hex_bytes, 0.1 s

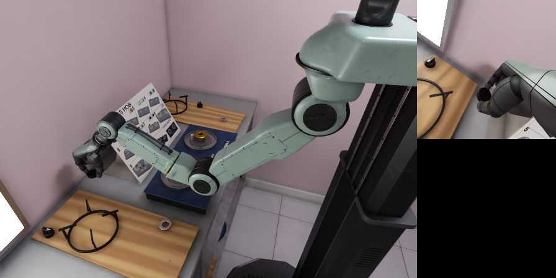R -427 717 731, -1 100 0, -95 -1 33, 20, tips 20 30 148, 20 85 149, 8 54 76, -13 52 67. Base. Camera 865, 1 61 80, 100 -1 0

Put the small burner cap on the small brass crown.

74B7137FA7FB80481CF4B800800800800800800800800800800800800800800800
